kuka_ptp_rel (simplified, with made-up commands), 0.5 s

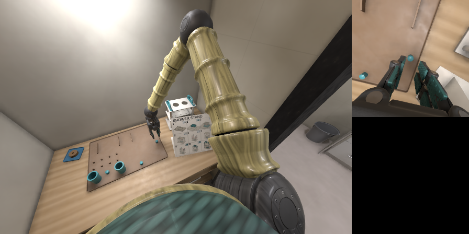R joints 124 22 14 111 -62 -27 59, 670 -251 117, 0 0 -100, -17 -99 0, 32. Torso joints 776. Base. Head -36 43. Camera 118 -49 829, 59 -42 -68, -58 -81 0

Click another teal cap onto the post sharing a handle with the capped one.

PTP_REL {A1 -5.28, A2 -2.40, A3 -1.46, A4 -2.49, A5 -2.24, A6 4.41, A7 2.48}
SET_torso({t1 -0.8})
